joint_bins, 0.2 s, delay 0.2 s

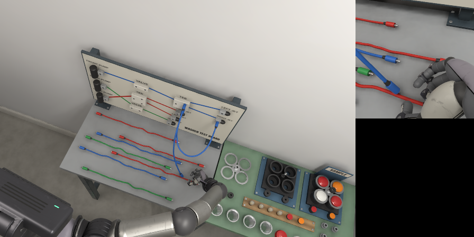R joints 135 68 -16 69 14 -52 -36, 402 -461 51, -11 72 -69, 90 -23 -38, 14, tips 14 21 90, 15 58 92, 6 36 63, -8 34 55. Torso joints 845. Base. Camera 4 -310 1443, 45 -3 -89, 15 -98 11

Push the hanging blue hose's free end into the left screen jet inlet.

128 129 129 129 129 130 128 44 128 128 128 128 128 128 128 128 128 128 128 128 128 128 128 128
